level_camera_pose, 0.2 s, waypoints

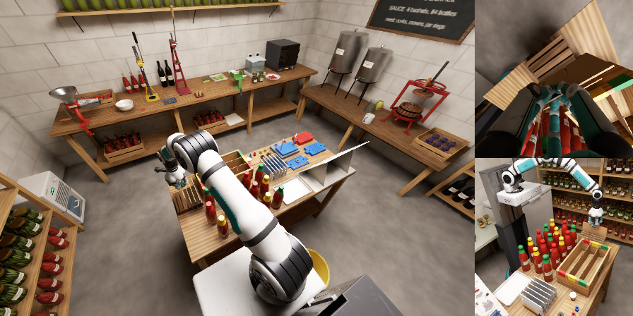R -333 826 585, 0 100 0, 89 0 45, 9, tips 0 -8 146, 11 -3 148, 8 12 147, -8 12 146, -11 -3 148. Base. Camera 1010, 0 72 70, 100 0 0
R417706396500600500589500545009t500500500i500500500m500500500r500500500l500500500 B500500500

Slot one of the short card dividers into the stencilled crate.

R421696399500600500589500545000t500503498i494503496m498495498r502496498l506503497
